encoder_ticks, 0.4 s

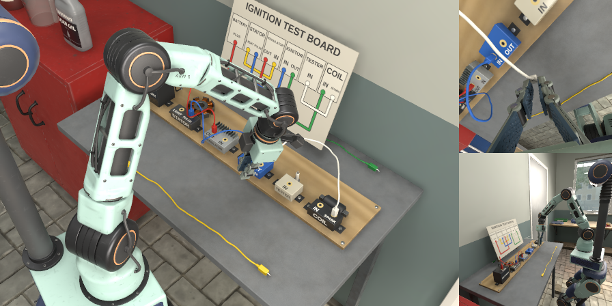R joints -30 23 -34 113 35 60 -7, 437 92 118, -9 30 -95, -31 -91 -26, 12. Torso joints 342. Base. Camera -77 -603 1123, 38 56 -74, 83 -55 0
1712,2304,1661,3336,2446,2728,1971,12,342,0,0,2048

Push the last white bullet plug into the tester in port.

1704,2241,1651,3390,2386,2578,1865,0,342,0,0,2048
